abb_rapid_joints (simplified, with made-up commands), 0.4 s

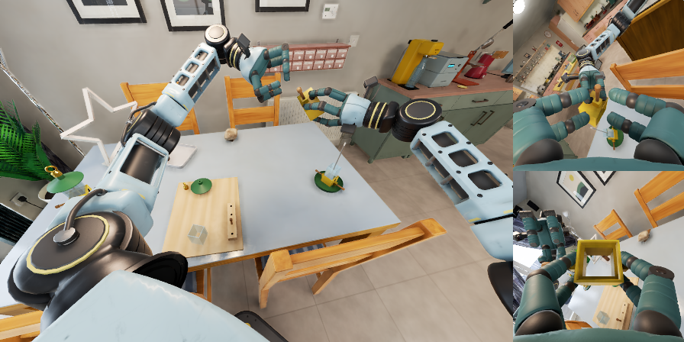R joints 82 5 -65 53 132 -45 75, 601 175 478, 10 99 -14, 68 -17 -71, 51, tips 19 -33 131, 19 34 131, -19 34 131, -19 -33 131. L joints 83 50 -47 60 139 -95 -17, 544 238 541, 2 -96 -28, -71 19 -68, 21, tips 19 19 109, 19 -19 109, -19 -19 109, -19 19 109. Torso joints 754. Base. Head 34 45. Camera 123 48 687, 59 40 -70, 56 -83 0
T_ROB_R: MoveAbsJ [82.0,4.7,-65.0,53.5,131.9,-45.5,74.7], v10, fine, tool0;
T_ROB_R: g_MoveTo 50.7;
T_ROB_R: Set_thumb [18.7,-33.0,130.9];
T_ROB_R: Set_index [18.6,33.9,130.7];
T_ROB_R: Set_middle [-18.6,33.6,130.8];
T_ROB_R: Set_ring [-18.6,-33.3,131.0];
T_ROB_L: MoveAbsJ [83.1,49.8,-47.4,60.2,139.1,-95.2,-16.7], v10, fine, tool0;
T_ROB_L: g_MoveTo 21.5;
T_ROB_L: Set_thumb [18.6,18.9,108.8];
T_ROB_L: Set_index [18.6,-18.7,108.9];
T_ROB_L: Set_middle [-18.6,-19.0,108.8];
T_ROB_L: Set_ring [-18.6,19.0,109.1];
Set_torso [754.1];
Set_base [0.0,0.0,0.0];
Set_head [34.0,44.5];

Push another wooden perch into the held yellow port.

T_ROB_R: g_MoveTo 35.7;
T_ROB_R: Set_thumb [18.7,-12.2,126.5];
T_ROB_R: Set_index [18.6,-0.3,118.9];
T_ROB_R: Set_middle [-18.6,-0.6,119.0];
T_ROB_R: Set_ring [-18.6,-1.1,120.9];
T_ROB_L: MoveAbsJ [85.0,50.4,-46.6,57.6,139.2,-98.7,-16.0], v60, fine, tool0;
T_ROB_L: g_MoveTo 21.8;
T_ROB_L: Set_thumb [18.6,19.2,109.1];
T_ROB_L: Set_index [18.6,-19.3,108.9];
T_ROB_L: Set_middle [-18.6,-19.1,108.7];
T_ROB_L: Set_ring [-18.6,18.4,109.3];
Set_head [33.9,44.5];
